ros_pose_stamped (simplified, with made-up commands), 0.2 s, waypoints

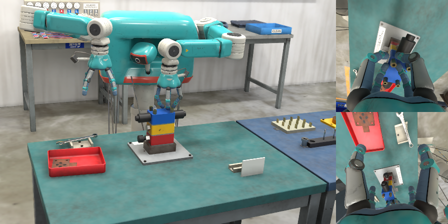R 456 -232 246, 0 0 -100, -67 74 0, 126, tips 0 -73 123, 73 0 123, 0 73 123, -73 0 123. L 453 23 176, -1 3 -100, 24 97 3, 24, tips 0 18 123, 18 0 124, 0 -20 124, -19 0 123. Base. Camera 1977 -307 707, -92 20 -34, 19 98 5
right_pose: {position: {x: 0.4563, y: -0.2319, z: 0.2456}, orientation: {x: 0.360, y: -0.933, z: 0.001, w: 0.002}}
right_gripper: {position: 0.1261}
right_thumb: {thumb_x: 0.0000, thumb_y: -0.0727, thumb_z: 0.1231}
right_index: {index_x: 0.0729, index_y: 0.0000, index_z: 0.1229}
right_middle: {middle_x: 0.0000, middle_y: 0.0728, middle_z: 0.1230}
right_ring: {ring_x: -0.0727, ring_y: 0.0000, ring_z: 0.1229}
left_pose: {position: {x: 0.4533, y: 0.0225, z: 0.1763}, orientation: {x: -0.122, y: -0.992, z: -0.014, w: 0.007}}
left_gripper: {position: 0.0244}
left_thumb: {thumb_x: 0.0000, thumb_y: 0.0181, thumb_z: 0.1232}
left_index: {index_x: 0.0176, index_y: 0.0000, index_z: 0.1235}
left_middle: {middle_x: 0.0000, middle_y: -0.0197, middle_z: 0.1243}
left_ring: {ring_x: -0.0185, ring_y: 0.0000, ring_z: 0.1231}
base: {forward: 0.0000, left: 0.0000, turn_left: 0.000}

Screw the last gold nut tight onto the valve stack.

right_pose: {position: {x: 0.4573, y: -0.2321, z: 0.2454}, orientation: {x: 0.360, y: -0.933, z: 0.000, w: 0.002}}
right_thumb: {thumb_x: 0.0000, thumb_y: -0.0718, thumb_z: 0.1227}
right_index: {index_x: 0.0725, index_y: 0.0000, index_z: 0.1228}
right_middle: {middle_x: 0.0000, middle_y: 0.0724, middle_z: 0.1228}
right_ring: {ring_x: -0.0726, ring_y: 0.0000, ring_z: 0.1230}
left_pose: {position: {x: 0.4577, y: 0.0220, z: 0.1759}, orientation: {x: 0.148, y: -0.989, z: -0.011, w: -0.001}}
left_gripper: {position: 0.0222}
left_thumb: {thumb_x: 0.0000, thumb_y: 0.0174, thumb_z: 0.1233}
left_index: {index_x: 0.0179, index_y: 0.0000, index_z: 0.1237}
left_middle: {middle_x: 0.0000, middle_y: -0.0173, middle_z: 0.1235}
left_ring: {ring_x: -0.0176, ring_y: 0.0000, ring_z: 0.1238}
